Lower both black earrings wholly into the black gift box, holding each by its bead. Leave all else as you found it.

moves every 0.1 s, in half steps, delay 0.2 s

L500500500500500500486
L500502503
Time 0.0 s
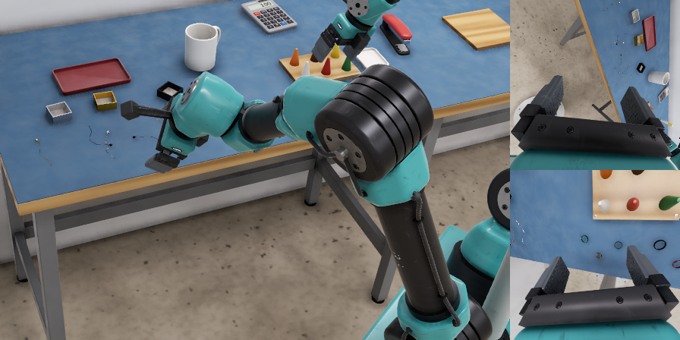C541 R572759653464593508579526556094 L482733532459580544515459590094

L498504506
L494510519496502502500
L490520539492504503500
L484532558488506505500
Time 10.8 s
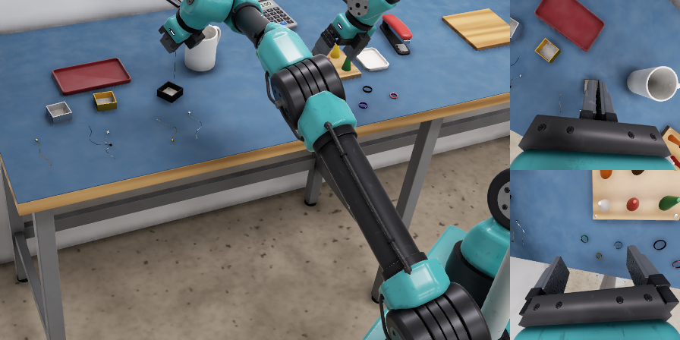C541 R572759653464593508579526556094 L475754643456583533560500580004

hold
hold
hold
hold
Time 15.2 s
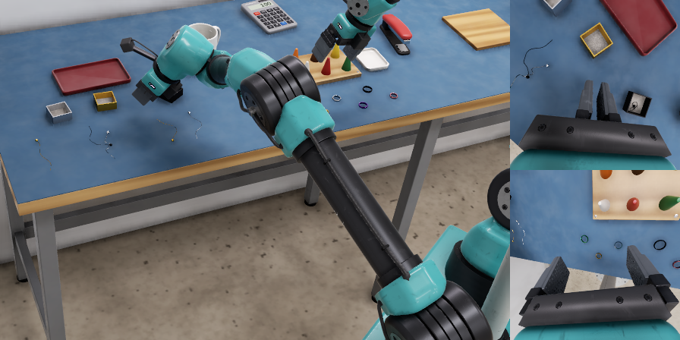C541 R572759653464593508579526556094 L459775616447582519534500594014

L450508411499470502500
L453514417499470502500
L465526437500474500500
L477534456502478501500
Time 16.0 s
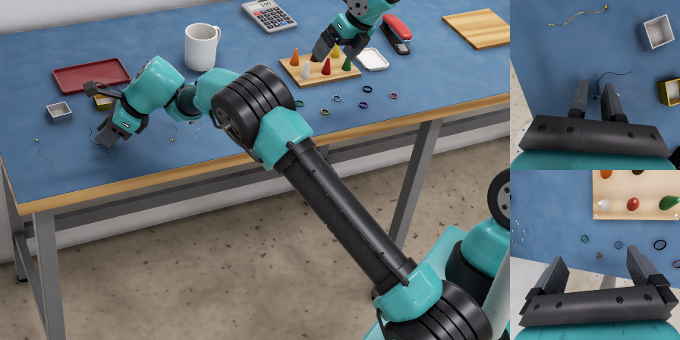C541 R572759653464593508579526556094 L445783591441581500500500600024

hold
L499504502500500500491
L500508503
L500510503
L500510503
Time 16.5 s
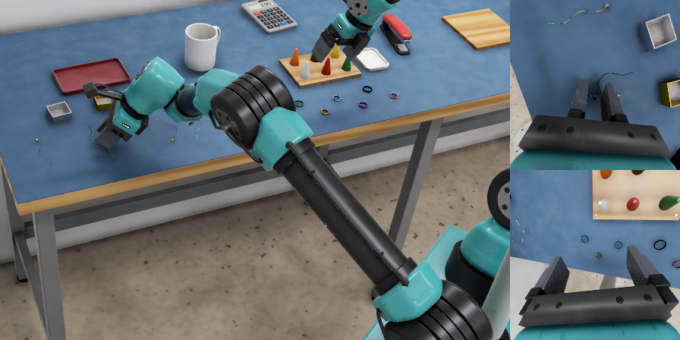C541 R572759653464593508579526556094 L445784591441581500499500600019

L500510503
L500506503
L500504503
L502504501
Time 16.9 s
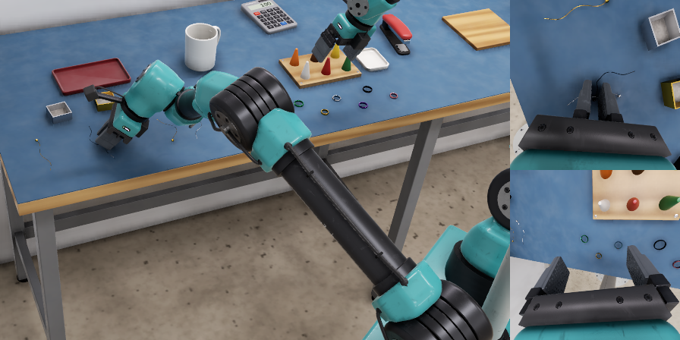C541 R572759653464593508579526556094 L445786592441581500499500600015

L500500500
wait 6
L500500500500500500485
hold
hold
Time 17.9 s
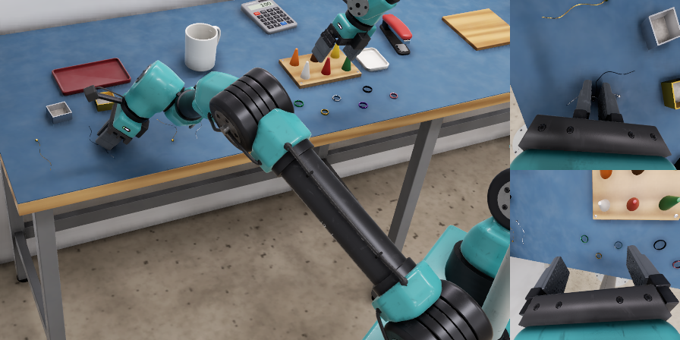C541 R572759653464593508579526556094 L445786592441581500499500600015

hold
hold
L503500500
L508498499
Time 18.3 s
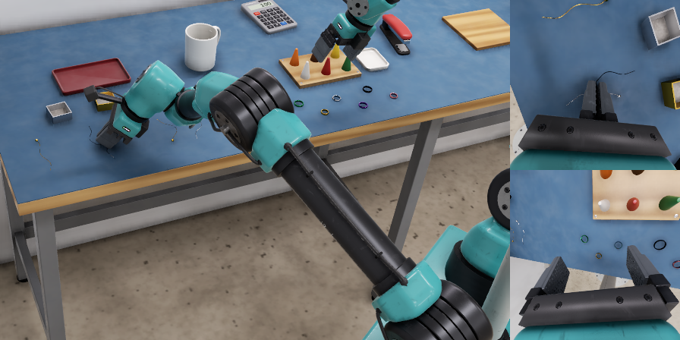C541 R572759653464593508579526556094 L445786592441581500499500600004

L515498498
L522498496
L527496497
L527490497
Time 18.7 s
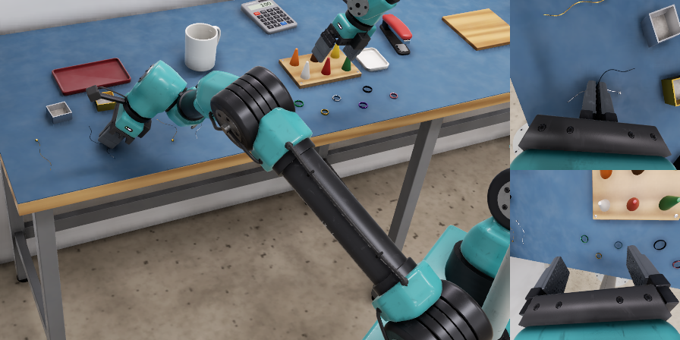C541 R572759653464593508579526556094 L447786592441581500499500600004

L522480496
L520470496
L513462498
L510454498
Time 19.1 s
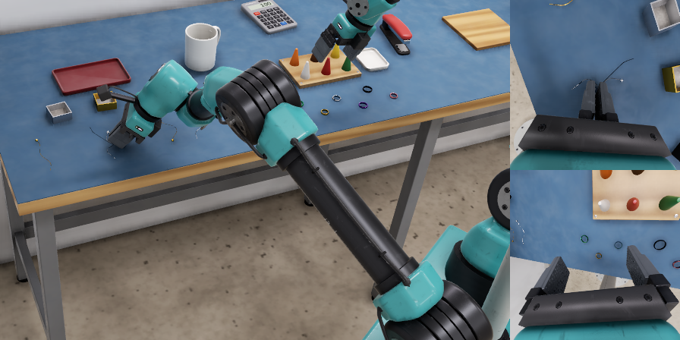C541 R572759653464593508579526556094 L453782591441581500500500600005

L506458500
L502468501
L497484500
hold
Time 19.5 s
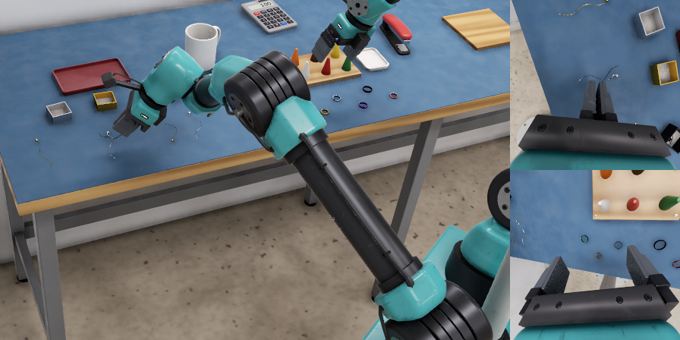C541 R572759653464593508579526556094 L455773591441581500500500600004

L500500500
hold
hold
hold
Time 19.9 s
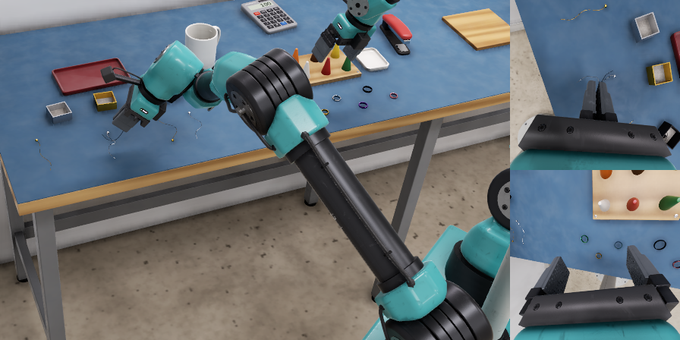C541 R572759653464593508579526556094 L454772590441581500499500600004

hold
hold
hold
hold
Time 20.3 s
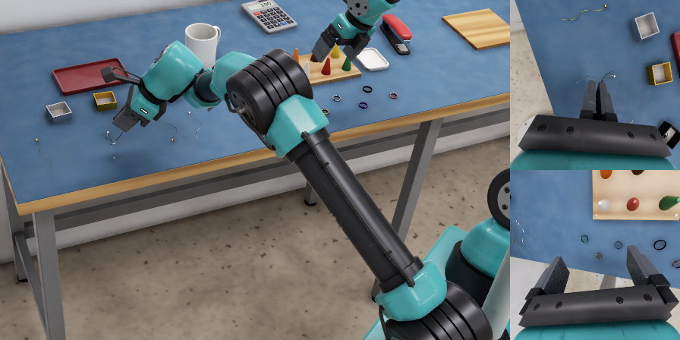C541 R572759653464593508579526556094 L454772591441581500499500600004

hold
L500498500
L500496500
L500494500
L500490500
L500486500
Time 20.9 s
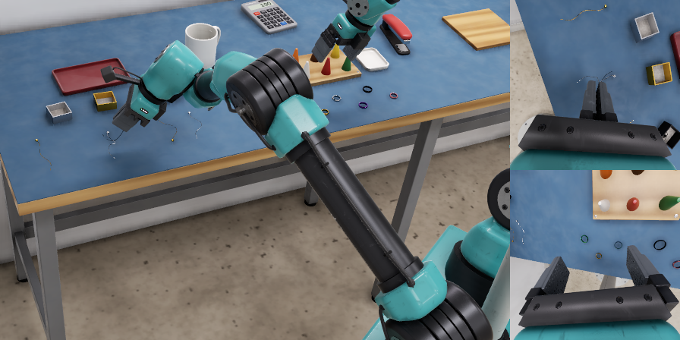C541 R572759653464593508579526556094 L454772590441581500499500600004

L500482500
L500480500
L500478500
L500476500
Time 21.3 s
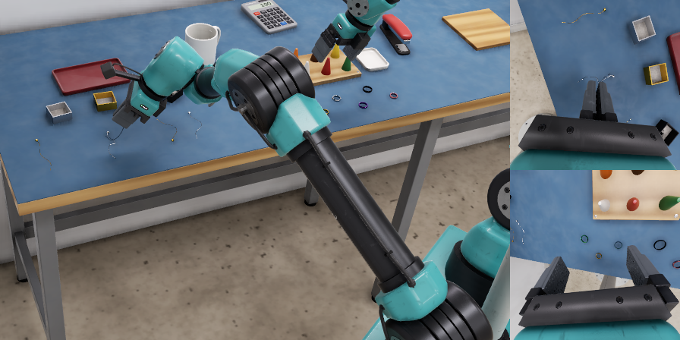C541 R572759653464593508579526556094 L454768590441581500500500600004

L500476500
L500478503
L502478504500502500500
L505476510500504500500
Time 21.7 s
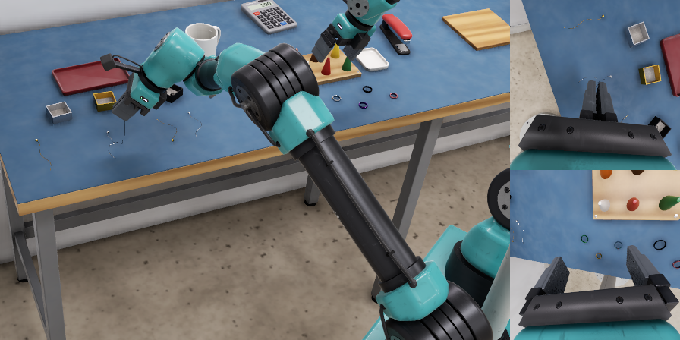C541 R572759653464593508579526556094 L454763590441581500499500600004

L505474518500508500500
L512474532500512500500
L517474544498518499500
L524480561498524499500
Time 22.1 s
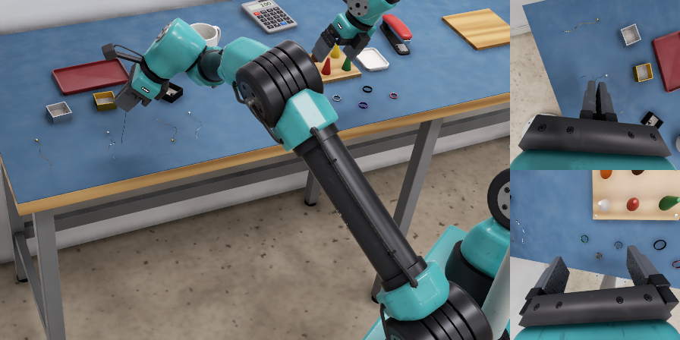C541 R572759653464593508579526556094 L455758593441581502504500600004

L528484575501528498500
L534490588501530498500
L536494593500532497500
L541500599500536497500
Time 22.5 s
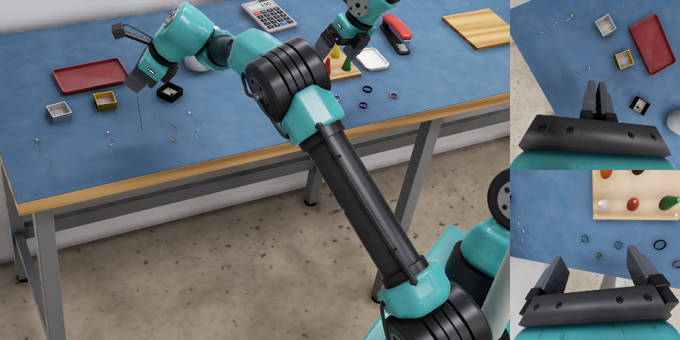C541 R572759653464593508579526556094 L461754608444582513522500598004

L541500599500534500500
L539500595500532500500
L532500581501528498500
L527500563501522498500
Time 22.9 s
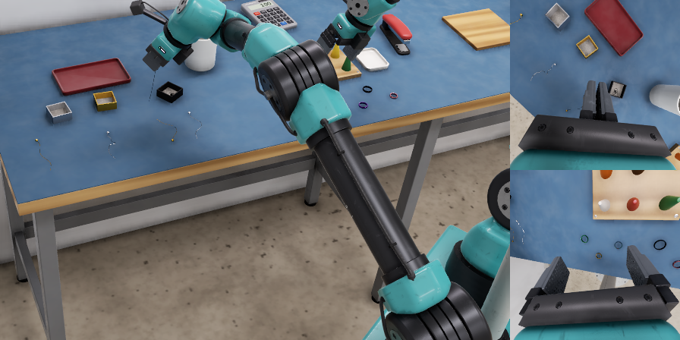C541 R572759653464593508579526556094 L470754629450583525546501589004

L522500548500518500500
L512498532500512500500
L504500517
L502500507
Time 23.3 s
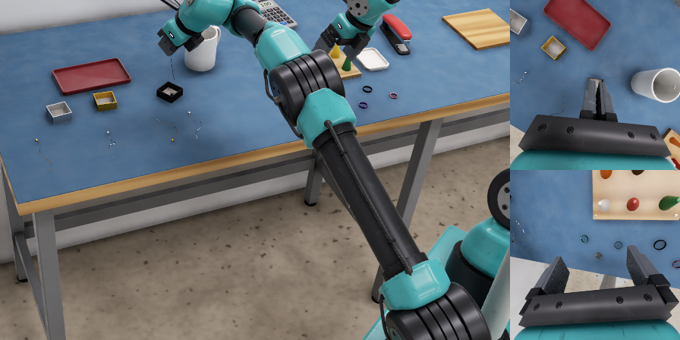C541 R572759653464593508579526556094 L475754642455583533560500580004

hold
hold
hold
hold
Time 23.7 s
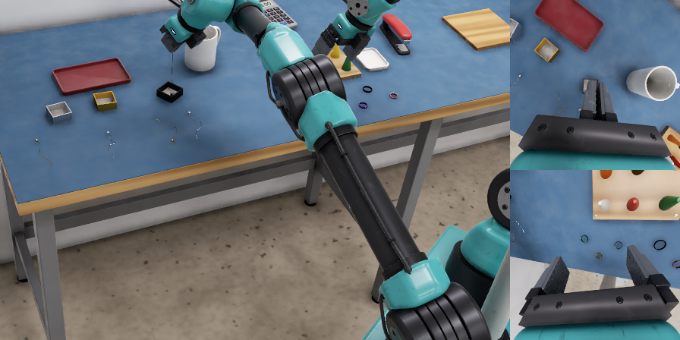C541 R572759653464593508579526556094 L475754643456583533560500580004

hold
hold
hold
hold
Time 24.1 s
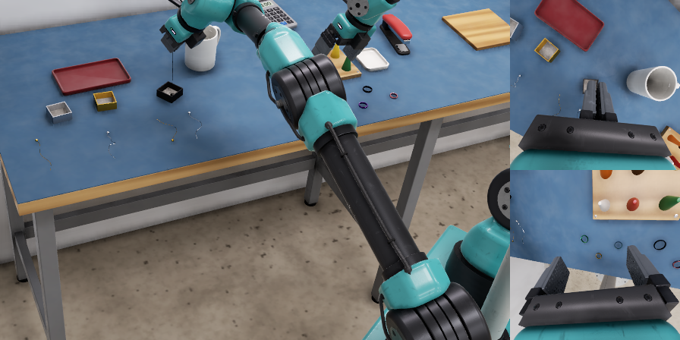C541 R572759653464593508579526556094 L475754643456583533560500580004

L500500500500502500500
hold
hold
L498502499
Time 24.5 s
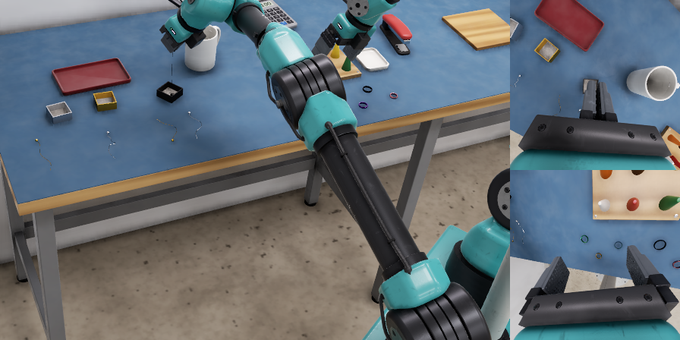C541 R572759653464593508579526556094 L475754643456583534561500579004

L497506500
L497514500
L499522502
L499530502
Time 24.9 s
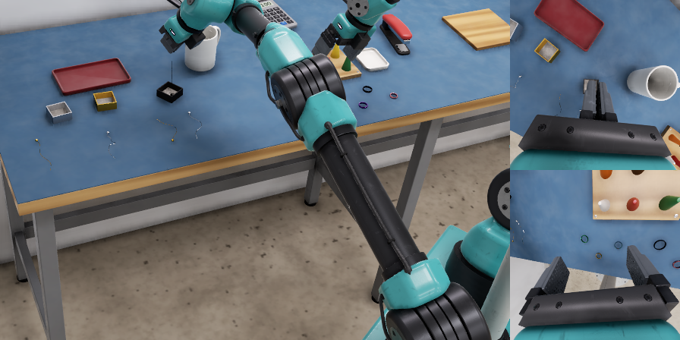C541 R572759653464593508579526556094 L475754643456583534561500579004

L499538502
L497544500
L497548503
L497550503
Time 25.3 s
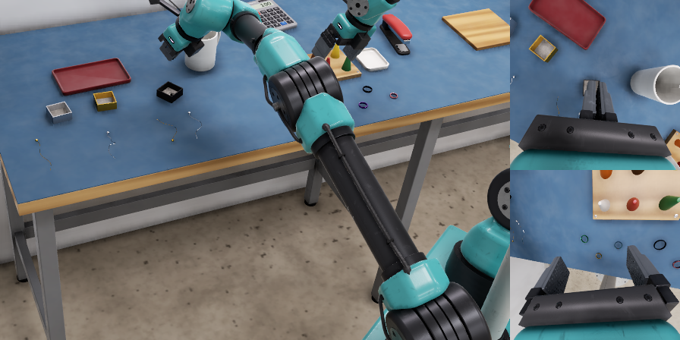C541 R572759653464593508579526556094 L475760643456583534561500579004

L497550503
L496548502
L497548503
L499542502
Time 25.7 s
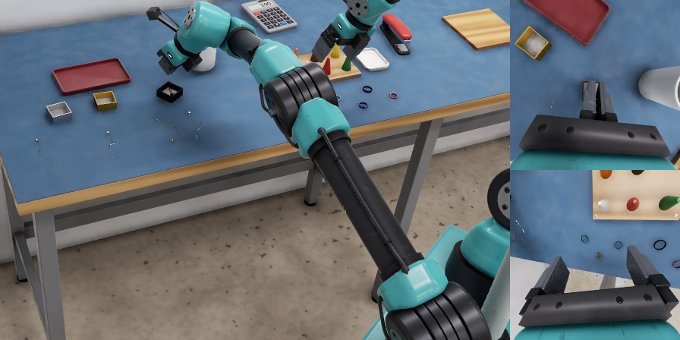C541 R572759653464593508579526556094 L474771644456583534561500579004

L499534502
L499528502
L499520502
L499512502
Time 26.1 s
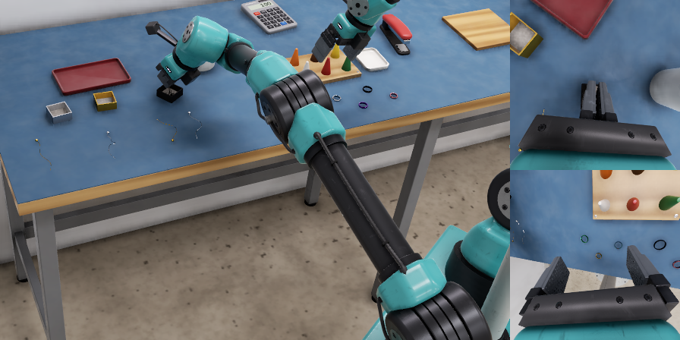C541 R572759653464593508579526556094 L473781644456583534561500579004

L500508500500498500510
L500504500500498500507
hold
hold
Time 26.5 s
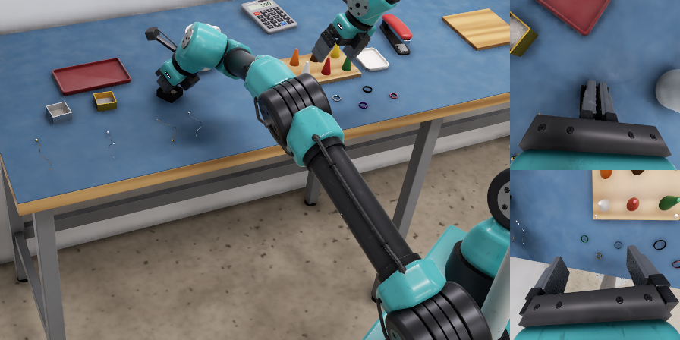C541 R572759653464593508579526556094 L473784645456583533560500580013

hold
hold
hold
L500488500
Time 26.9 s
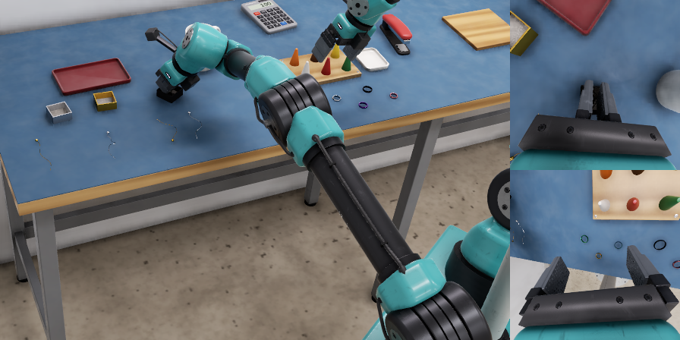C541 R572759653464593508579526556094 L473784645456583533560500580011

L501474498
L508454491
L519440482
L533430465
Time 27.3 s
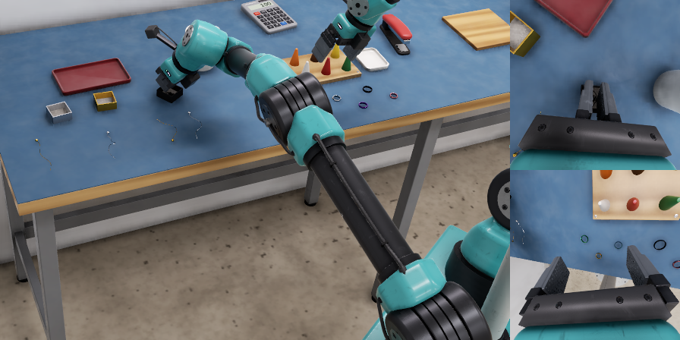C541 R572759653464593508579526556094 L474780644456583533560500580011

L544432453
L545436452
L541444456498500499539
L530458468
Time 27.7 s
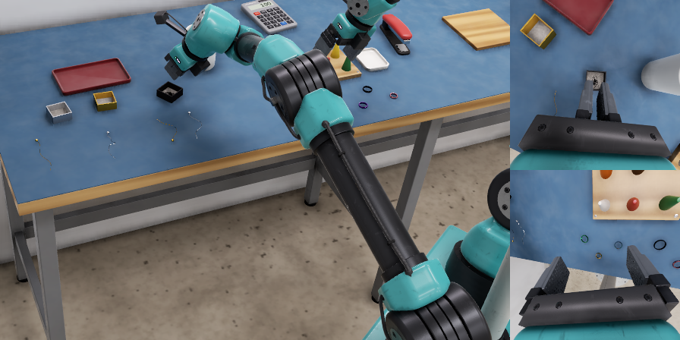C541 R572759653464593508579526556094 L481765636455583534560500580011

L518474479
L508492491
hold
hold
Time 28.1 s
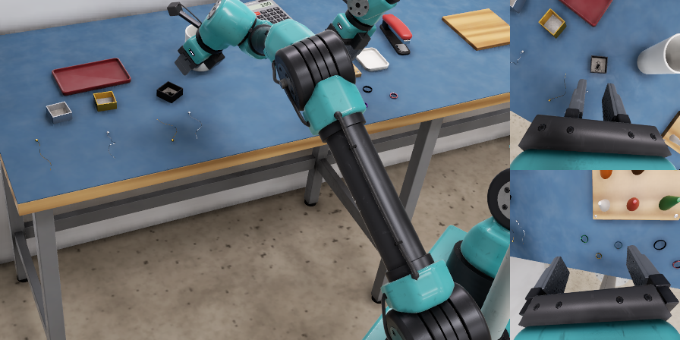C541 R572759653464593508579526556094 L487757630456583533560500580038

hold
hold
hold
hold
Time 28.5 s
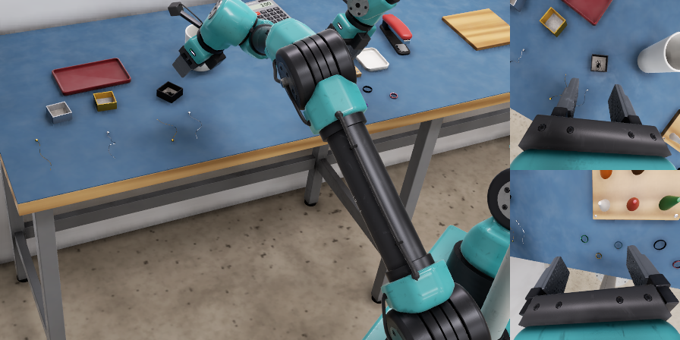C541 R572759653464593508579526556094 L487757630456583533560500580050

hold
hold
hold
hold
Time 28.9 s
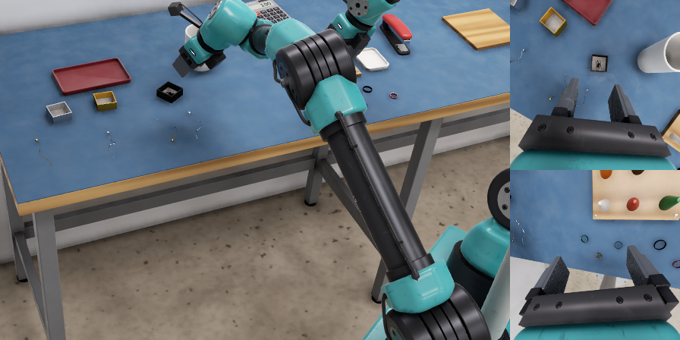C541 R572759653464593508579526556094 L487757630456583533560500580050

hold
hold
hold
hold
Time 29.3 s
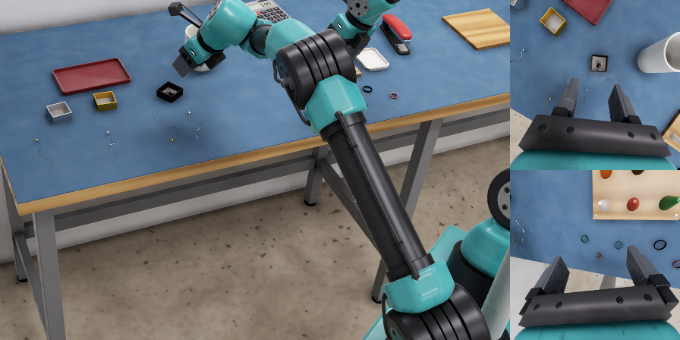C541 R572759653464593508579526556094 L487757630456583533560500580050

hold
hold
hold
hold
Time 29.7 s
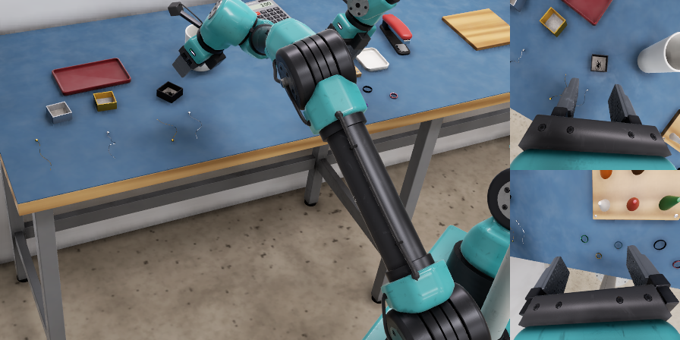C541 R572759653464593508579526556094 L487757630456583533560500580050

hold
hold
hold
hold
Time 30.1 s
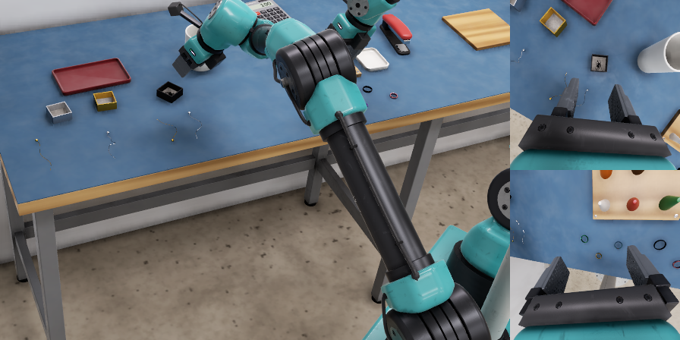C541 R572759653464593508579526556094 L487757630456583533560500580050

hold
hold
hold
hold
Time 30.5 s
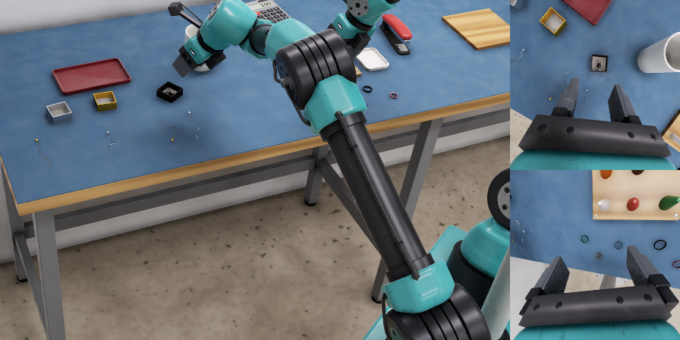C541 R572759653464593508579526556094 L487757630456583533560500580050

done
